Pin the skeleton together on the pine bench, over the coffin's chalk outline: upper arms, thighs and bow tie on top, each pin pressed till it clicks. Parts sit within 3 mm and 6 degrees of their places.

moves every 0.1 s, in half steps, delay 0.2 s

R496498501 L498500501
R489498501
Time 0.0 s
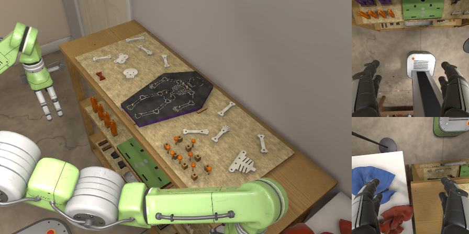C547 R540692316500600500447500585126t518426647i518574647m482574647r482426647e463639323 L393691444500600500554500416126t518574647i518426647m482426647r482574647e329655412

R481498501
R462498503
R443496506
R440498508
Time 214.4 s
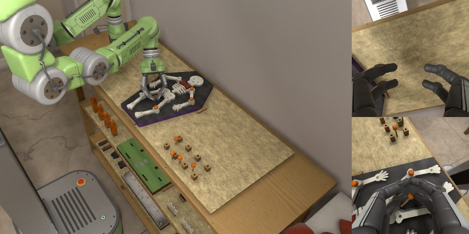C547 R484708472509585449401501483000t518493645i518506645m482515646r482487647e436649440 L443700532500600500465500594049t519533632i518467632m482467632r482533632e379662497

hold
R499498498
hold
R499498498
R499488498
R499478498
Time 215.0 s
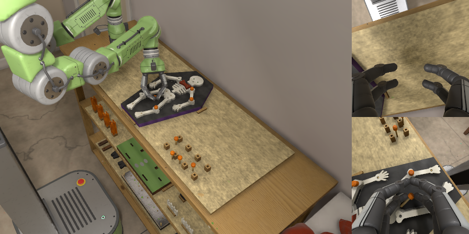C547 R484708472509585448401500483000t518493645i518506645m482515646r482487647e436648440 L443700532500600500465500594049t519533632i518467632m482467632r482533632e379662497

R500462498502498500500
R503454495501494502500
R511458490503488503500
R518472484505480503500
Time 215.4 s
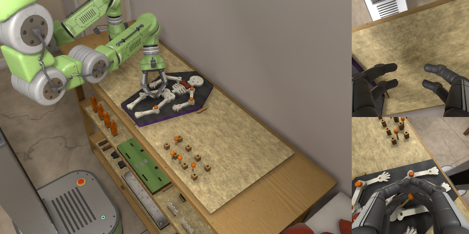C547 R485703472509586449402500482000t518493645i518506645m482515646r482487647e436644439 L444700532500600500465500594049t519533632i518467632m482467632r482533632e379662497

R526486480507472504500
R530494479507468506500
R531498477507466504500
R531500477507466504500
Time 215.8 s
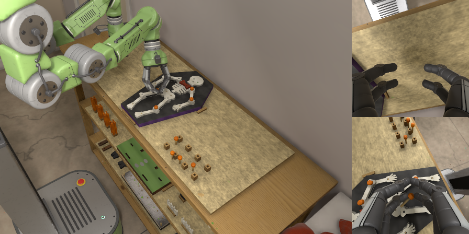C547 R490698469515588456407498464000t518493645i518506645m482515646r482487647e435645434 L443700532500600500465500594049t519533632i518467632m482467632r482533632e379662497

R531500477506466501500
R531498477504466501500
R531500477504466501500
R531500477504466499500
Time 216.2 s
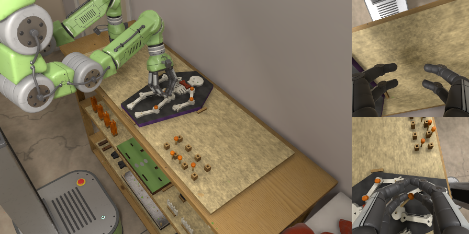C547 R496698465522590463417498445000t518493645i518506645m482515646r482487647e433648428 L444700532500600500465500594049t519533632i518467632m482467632r482533632e379662497

R531502477504466499500
R531504477502464499500
R531506477503464497500
R531506477501466496500
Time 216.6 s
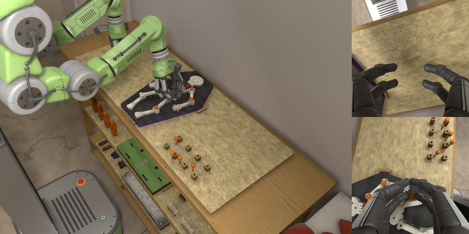C547 R503699461530591473433500426000t518493645i518506645m482515646r482487647e431651422 L444700532500600500465500594049t519533632i518467632m482467632r482533632e379662497

R531506477501466496500
R531506477500466494500
R531508477500466494500
R530506479500466494500
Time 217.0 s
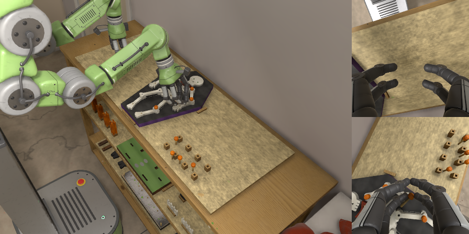C547 R511700456538591483456502410000t518493645i518506645m482515646r482487647e428654417 L444700532500600500465500594049t519533632i518467632m482467632r482533632e379662497

R531508477498466491500
R531508477496466491500
R529508476496466491500
R528510480498468491500
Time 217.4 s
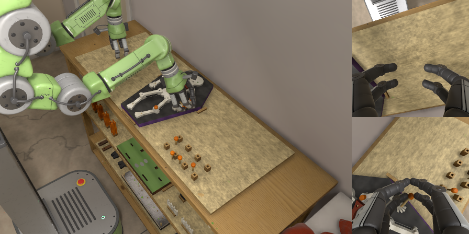C547 R517702452545589491476502403000t518493645i518506645m482515646r482487647e426656413 L444700532500600500465500594049t519533632i518467632m482467632r482533632e379662497

R521522483498476491500
R516532487498482493500
R508546494
R503550497
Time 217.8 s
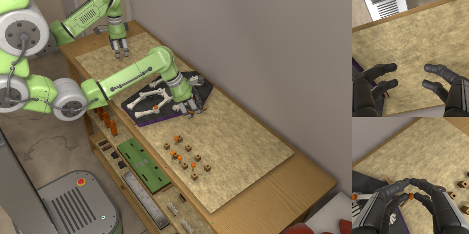C547 R523707448551586499498500400000t518493645i518506645m482515646r482487647e424658411 L444700532500600500465500594049t519533632i518467632m482467632r482533632e379662497

R498544500
R496530499500500498500
R496518499
R498508500
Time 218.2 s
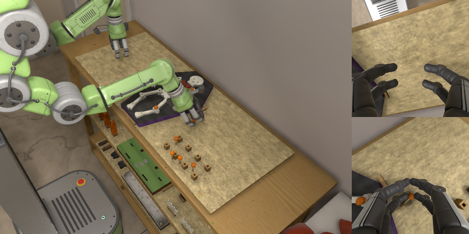C547 R524716448552586500499500400000t518493645i518506645m482515646r482487647e424661411 L444700532500600500465500594049t519533632i518467632m482467632r482533632e379662497

R498502500
hold
hold
hold
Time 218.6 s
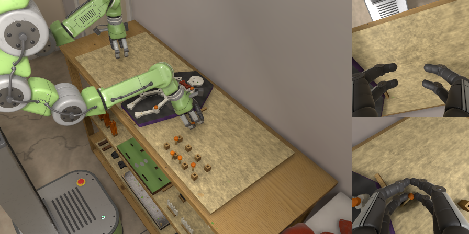C547 R524717448552585500499500400000t518493645i518506645m482515646r482487647e424661411 L443700532500600500465500594049t519533632i518467632m482467632r482533632e379662497

Rt500501500i500499500m500494499r500505499
R498502500t500496500i500504500m500498499r500501499
Rt500490501i500510501m500502500r500496500
Rt500489501i500511501m500503500r500494500
Rm500504501
Rt500497500r500495500
